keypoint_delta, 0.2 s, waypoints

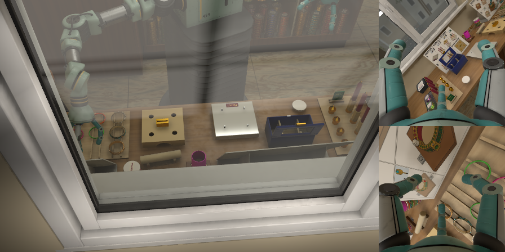R -410 1197 876, -1 85 -52, 1 52 85, 88, tips 0 -52 146, 45 26 146, -45 26 146. L 473 944 1295, -47 7 -88, -87 15 48, 142, tips 0 82 147, 71 -41 147, -71 -41 147. Base. Camera 1294, -2 78 62, 100 2 0

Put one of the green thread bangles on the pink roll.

R452515511497498496500503503t500500500i500500500m499501501 L500500500500500500500500500 B500500500
